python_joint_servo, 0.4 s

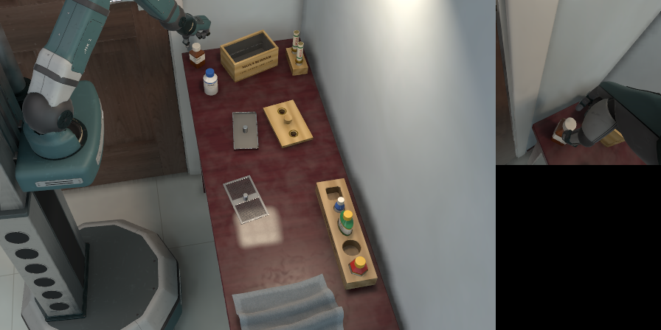R joints -51 43 106 -8 23, 417 484 886, -13 20 -97, 84 55 0, 31, tips 15 15 124, 15 78 126, 6 44 74. Torso joints 661. Base. Camera 429 -1009 2255, 6 58 -81, 99 -10 0
arm.servo_j([-0.890, 0.746, 1.853, -0.141, 0.394])
arm.gripper.move(0.031)
arm.move_thumb(0.015, 0.015, 0.124)
arm.move_index(0.015, 0.078, 0.126)
arm.move_middle(0.006, 0.044, 0.074)
torso.move(0.661)
base.move(0.000, 0.000, 0.000)

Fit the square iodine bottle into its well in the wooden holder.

arm.servo_j([-0.889, 0.793, 1.841, -0.177, 0.394])
arm.gripper.move(0.021)
arm.move_thumb(0.015, 0.021, 0.124)
arm.move_index(0.015, 0.071, 0.126)
